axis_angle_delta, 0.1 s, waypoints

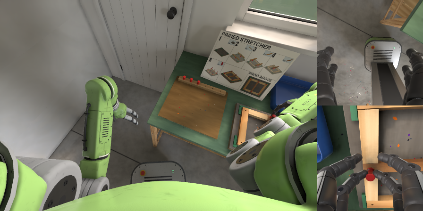R 358 -671 69, 0 -1 -100, -89 46 0, 27, tips 19 -21 146, 18 22 147, -18 12 147, -18 -12 147. L 352 163 146, 0 0 -100, 0 -100 0, 126, tips 18 74 147, 18 -74 147, -18 -74 147, -18 74 147. Base. Camera 97 -5 745, 48 -2 -88, -5 -100 0

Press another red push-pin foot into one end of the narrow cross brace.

right position: -0.1 0.0 -1.7; rotation: 0.75 -0.50 -0.43 0.6; gripper: 2.7; thumb: 0.0 -0.1 0.0; index: 0.0 0.1 0.0; middle: 0.0 -1.1 -0.4; ring: 0.0 1.1 -0.4
left position: 0.0 0.0 0.0; rotation: -0.61 -0.79 -0.04 0.1
base: 0.0 0.0 0.0
